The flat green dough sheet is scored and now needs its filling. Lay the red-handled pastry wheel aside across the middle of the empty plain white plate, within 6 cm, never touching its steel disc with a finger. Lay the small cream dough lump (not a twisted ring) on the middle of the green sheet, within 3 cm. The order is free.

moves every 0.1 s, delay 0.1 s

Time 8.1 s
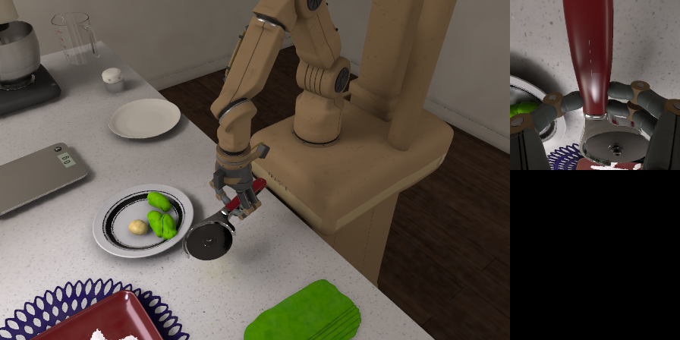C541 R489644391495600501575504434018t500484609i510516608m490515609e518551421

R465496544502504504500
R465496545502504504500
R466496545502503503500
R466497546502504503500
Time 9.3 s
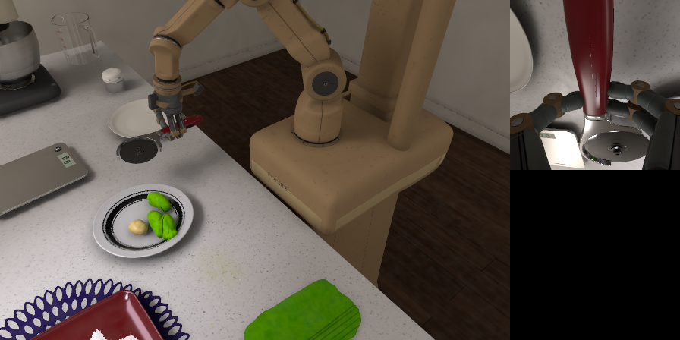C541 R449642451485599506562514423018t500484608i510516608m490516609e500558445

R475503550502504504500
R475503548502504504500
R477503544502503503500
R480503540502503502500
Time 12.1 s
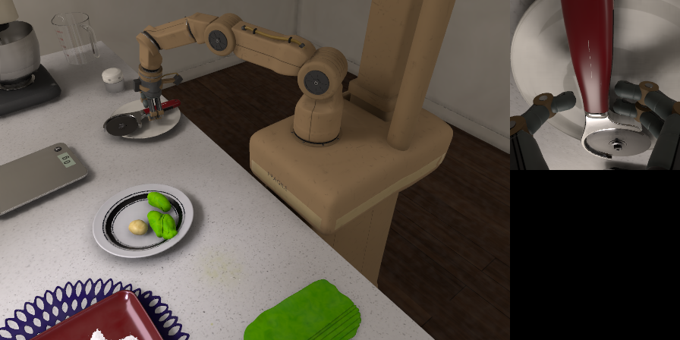C541 R428657492479597511551520417035t500475609i510524609m490524610e487589465

R500471494i500507500
R501463487500500499500
R504472474499501498500
R506487462498502498500
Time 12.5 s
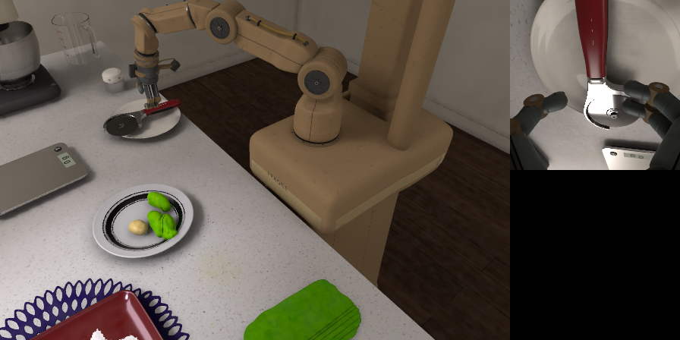C541 R429644486480597510551520416048t500468608i510530609m490531609e489579461

R507496453498502497500
R507500448498502497500
R508501445497502497500
R508501445497502497500
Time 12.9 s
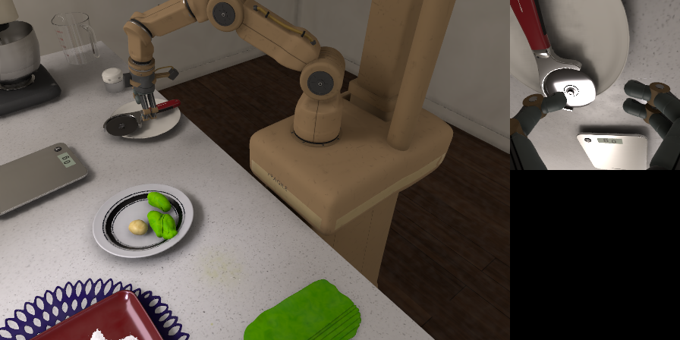C541 R432643465483598509549516414048t500468609i510531609m490531609e491570451

R508502446497502497500
R508502446497502497500
R507502446497502497500
R507502446496502497500
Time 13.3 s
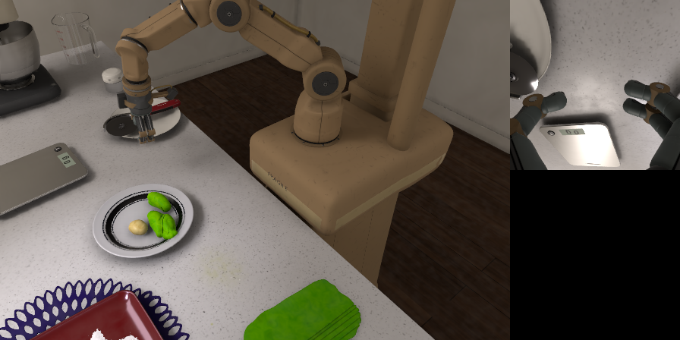C541 R436643441487599507547512412048t500468609i510531609m490531609e492567440

R508502445496502497500
R508501445497502497500
R507501446497502497500
R507502446497502497500
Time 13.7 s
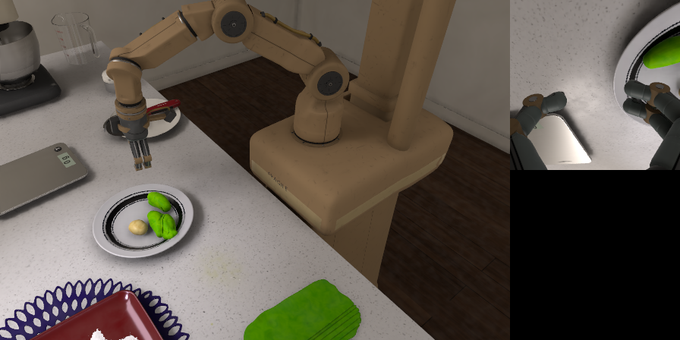C541 R439644418491600503544507411048t500468609i510531609m490531609e492569429

R507502446496502497500
R507502447496502497500
R506506451497502497500
R505511457497502497500
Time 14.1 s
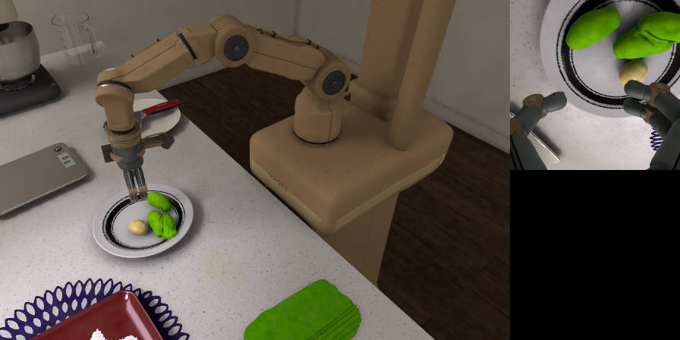C541 R443645395496600500542502409048t500468609i510531609m490531609e492577418

R503514473
R501515488
R500510496
R499504499
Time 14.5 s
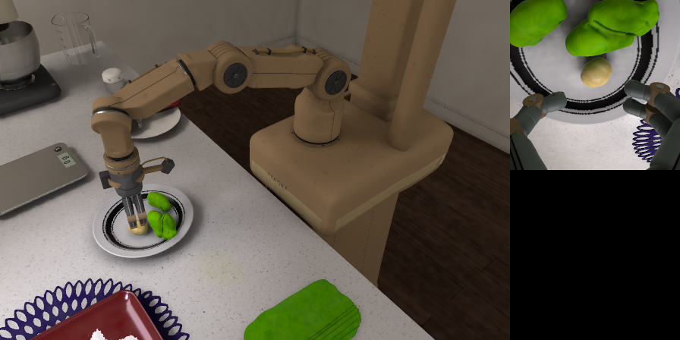C541 R444650387497600499541500409048t500468609i510531609m490531609e491584414

hold
R499500501
R499501501
R498505501
R498511501
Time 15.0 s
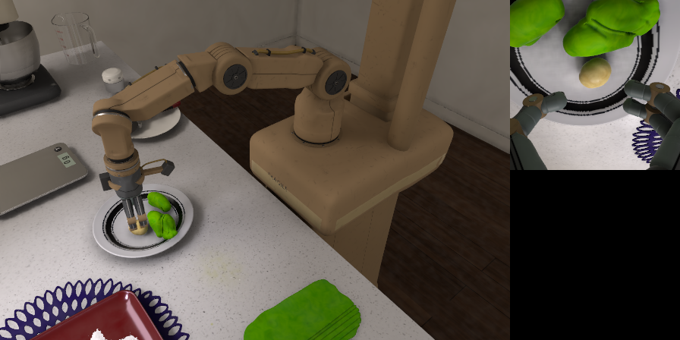C541 R444651387497600498541500409048t500468609i510531609m490531609e490585414

R498518500
R498523500t500502500i500499500m500498500
R499520501i500498500
R499515501t500501500
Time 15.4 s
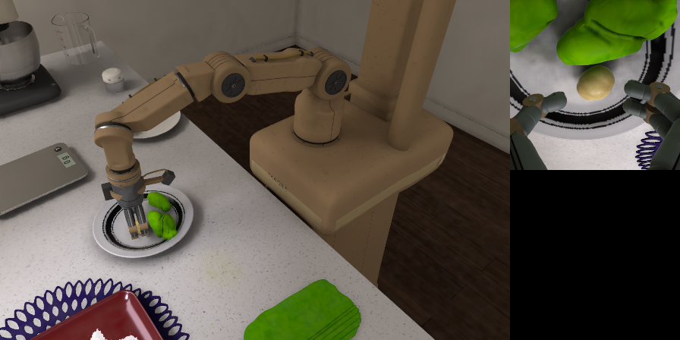C541 R443659387497600499541500409047t500469608i510530609m490531609e489590414

R499508501i500499500
hold
hold
Rt500504500i500497500m500497500
Rt500506500i500495500m500495500
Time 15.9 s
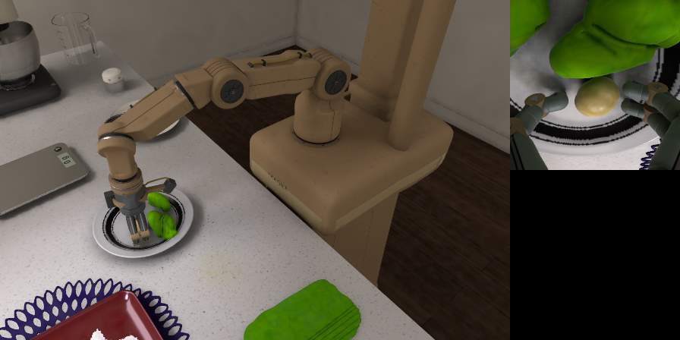C541 R443662387497600498541500409044t500470609i510529609m490529610e489591414

Ri500495500m500495500
Ri500495500m500495500
Rt500502500
hold
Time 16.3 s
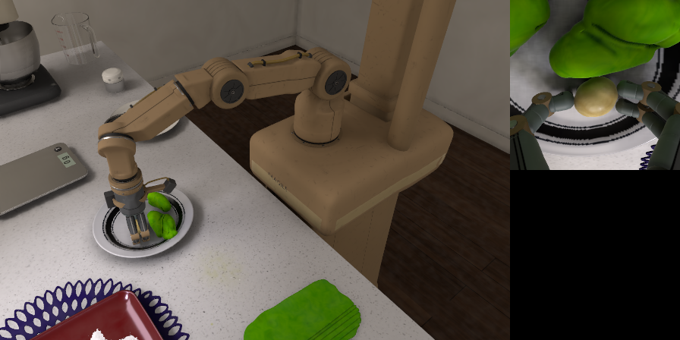C541 R443662387497600498541500409034t500475609i510524609m490523610e489591414

Rt500501499i500497499m500497499
Rt500507496i500491497m500492497
R500499500t500512494i500488495m500488495
R500494500t500510496i500490496m500491497
R499488501t500505499i500494499m500495499
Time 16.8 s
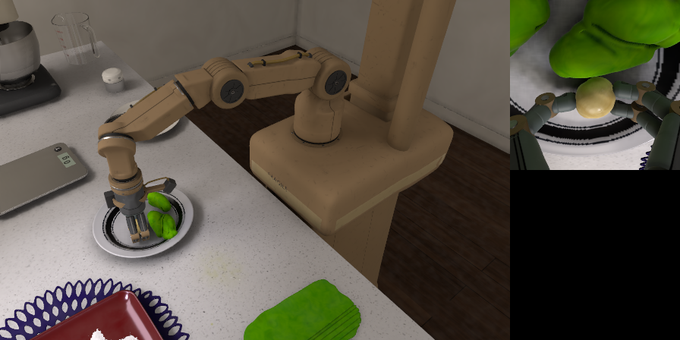C541 R443661387497600498541500409022t500481606i510518607m490516607e489590414

R499479501t500502500i500497500m500498500
R500472501t500501500m500499501
R500475501t500502500i500497500
R500484501t500502500m500499501
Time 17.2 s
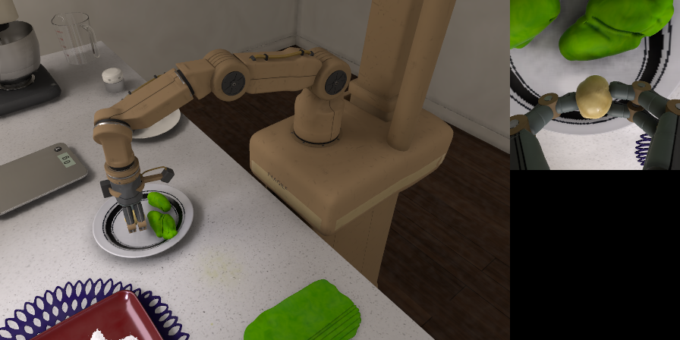C541 R443652387497600498541500409022t500480607i510517608m490515608e490585414

R499493501t500502500
Ri500498500
R500500501t500501500
hold
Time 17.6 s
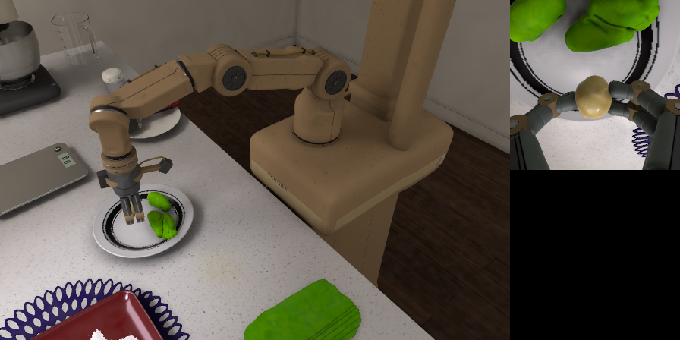C541 R443649387497600498541500409022t500480608i510517609m490516609e490585414

Rm500499500
R500500500
R505499497500499500500
R513498492500497500500
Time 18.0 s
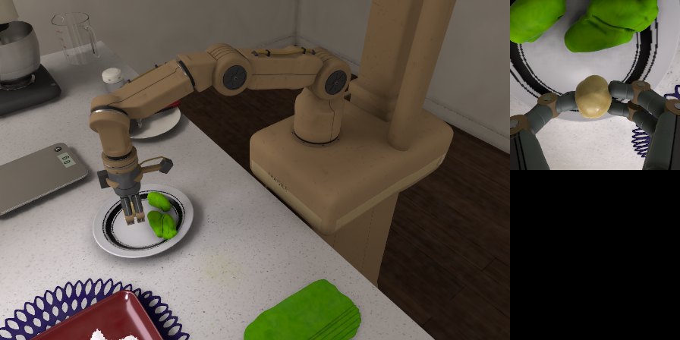C541 R444649386497600498541500409022t500480608i510517609m490516609e491584414

R523497486500495500500
R531496481500492500500
R538495477500490499500
R543495474499490499500
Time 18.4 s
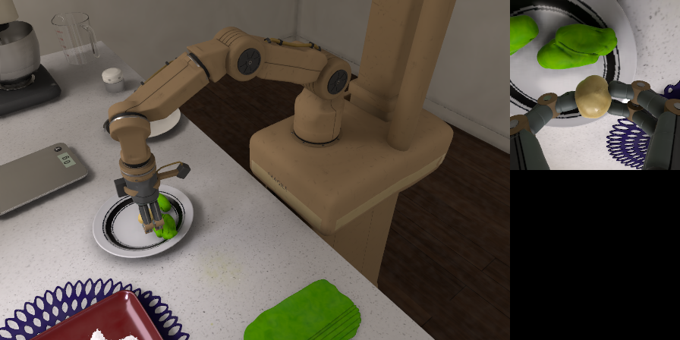C541 R457647378497600498551500414022t500480608i510517609m490516609e498574410

R545496472499489499500
R546497472500489499500
R545498472500489499500
R545498472500488499500
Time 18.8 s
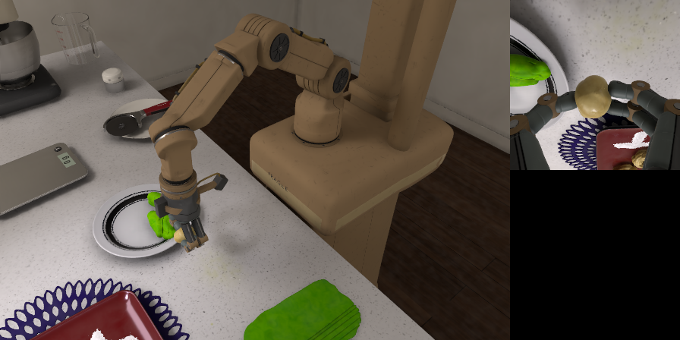C541 R477646366497600498565500424022t500480608i510517609m490515609e509568405

R545499472499488498500
R546501471499489498500
R546503471499488499500
R546504471500488499500
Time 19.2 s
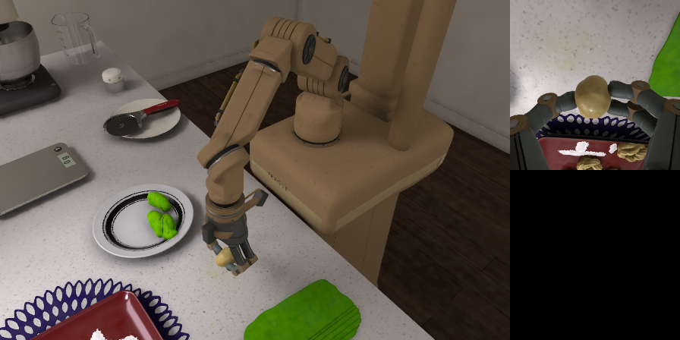C541 R497646353498600497577500436022t500480608i510517609m490515609e519568399

R545505471500488499500
R544508472499489499500
R541511474499490499500
R537515477499491498500
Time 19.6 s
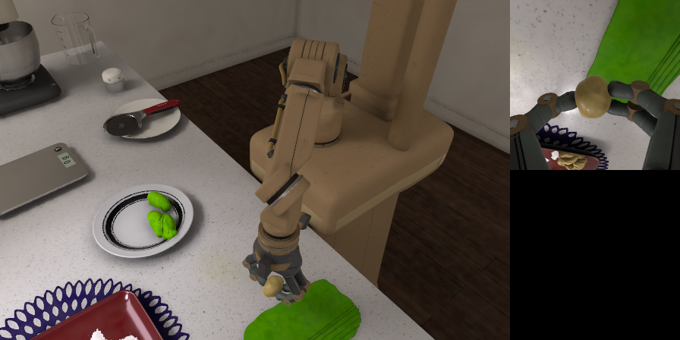C541 R516650341498600498587500450022t500480608i510517609m490515609e528574391

R526522484499494498500
R513528491499497499500
R505524496
R501516499
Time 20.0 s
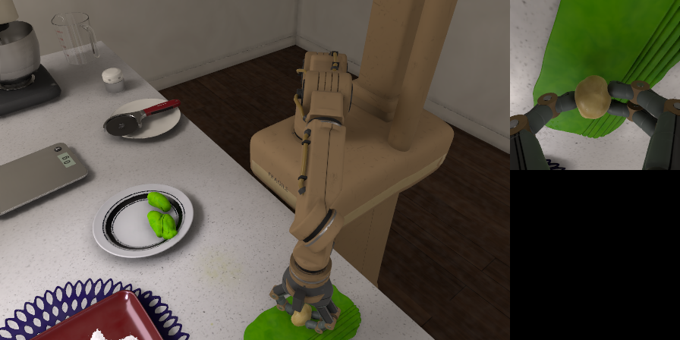C541 R524660336499600497589499455022t500480608i510517609m490515609e531584387

R499507500
R499502500
hold
hold
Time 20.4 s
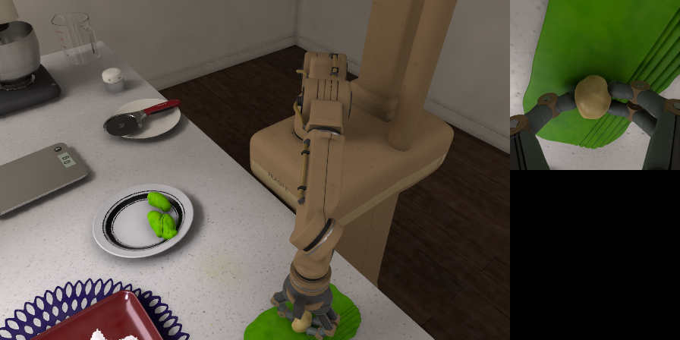C541 R524662336500600497589499455022t500480608i510517609m490515609e531585387

Ri500499500
Rt500499500i500502500m500502500
Rt500495500i500506500m500508500
Rt500493501i500509500m500511500
Ri500508500
hold
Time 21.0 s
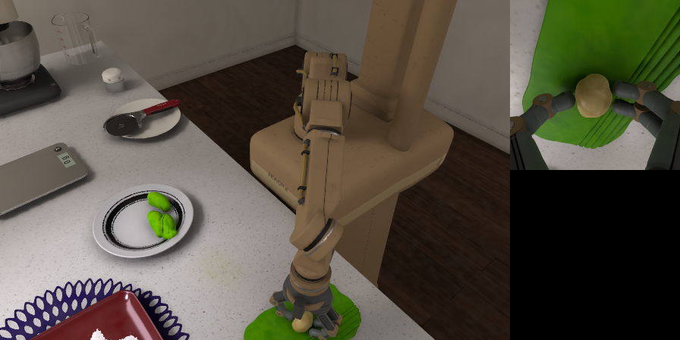C541 R524662336500600497589499455036t500474609i510524609m490524609e531585387

Rt500498500
Rt500499499
Rt500500499
hold
R499499501t500498500i500502500m500502500
R499492501t500494503i500508504m500508504
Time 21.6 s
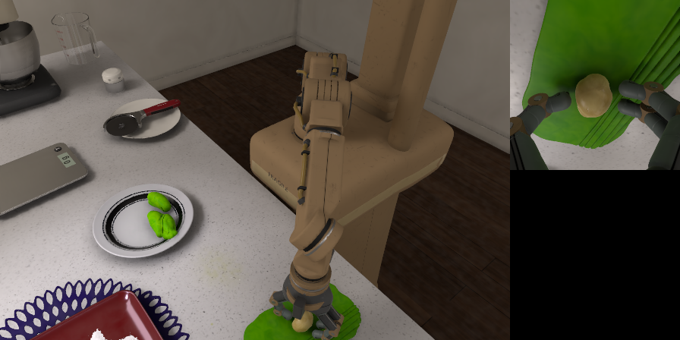C541 R524662336500600497589499455041t500472608i510527609m490527609e531585387

R500483502t500493504
R500470504t500495503
R500458506
R501454513m500501501
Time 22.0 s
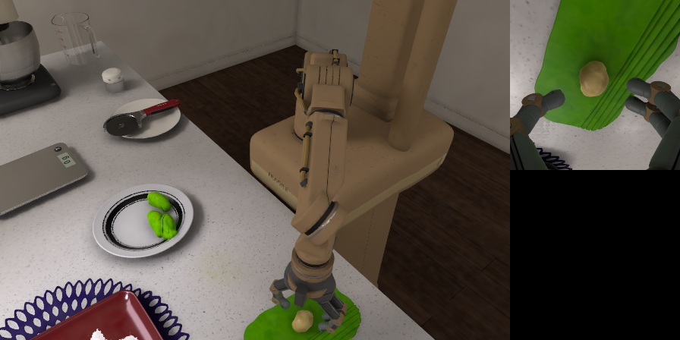C541 R525649337500600496589499455054t500465612i510534613m490534613e531577390

R501457518
R501468516t500499500
R501480511
R500491506t500499501
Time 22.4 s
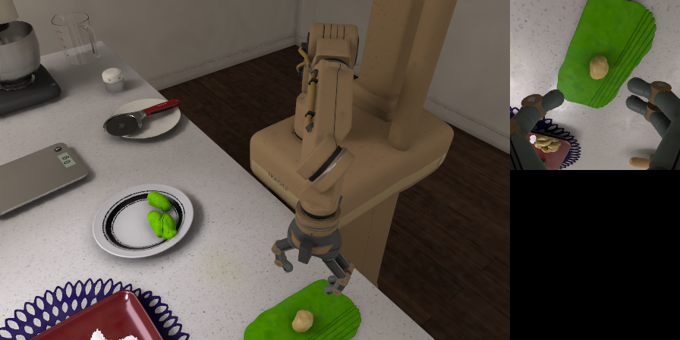C541 R525635343500600496589499455055t500465612i510534613m490535614e532565396

hold
hold
hold
hold
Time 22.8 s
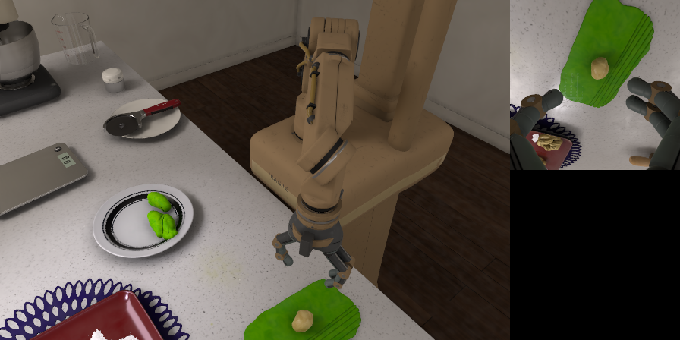C541 R525635343500600497589499455056t500464613i510534613m490535614e532565397

hold
hold
hold
hold
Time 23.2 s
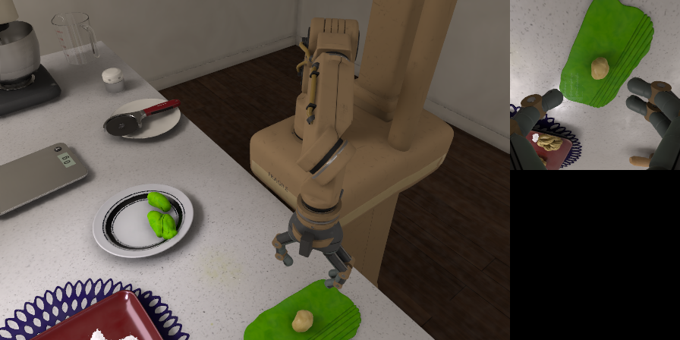C541 R525635343500600497589499455056t500464613i510534613m490535614e532565397

hold
hold
hold
hold
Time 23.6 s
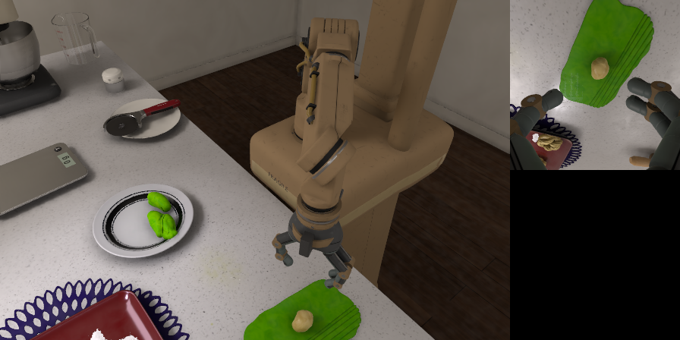C541 R525635343500600497589499455056t500464613i510534613m490535614e532565397

done
